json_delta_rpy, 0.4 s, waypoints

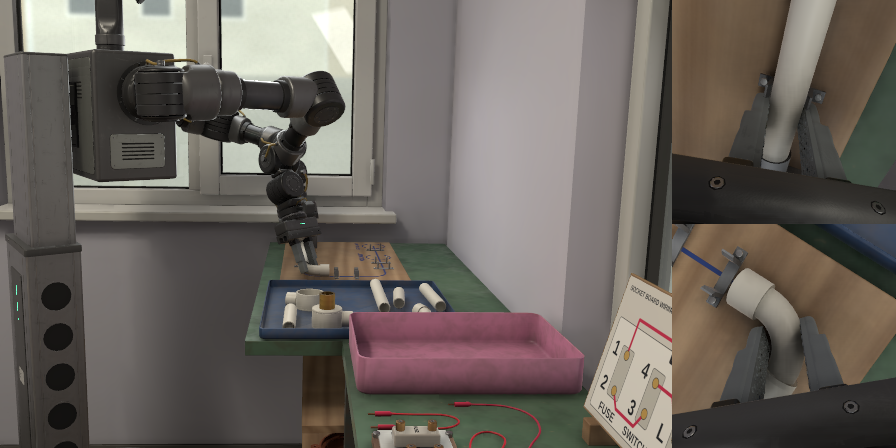R 461 -199 32, 9 -42 -90, -98 -21 0, 27. L 590 30 32, 15 -11 -98, -83 53 -19, 24. Base. Camera -471 -1661 437, 56 81 -17, 82 -57 2

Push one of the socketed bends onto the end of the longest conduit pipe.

{"right": {"position": {"x": -0.3, "y": -0.9, "z": -0.1}, "rotation": {"roll": 0.5, "pitch": -0.3, "yaw": -0.1}, "grip": 0.35}, "left": {"position": {"x": 1.4, "y": 1.8, "z": -0.2}, "rotation": {"roll": -1.2, "pitch": 0.5, "yaw": -0.2}, "grip": 0.36}, "base": {"forward": 0.0, "left": 0.0, "turn_left": 0.1}}
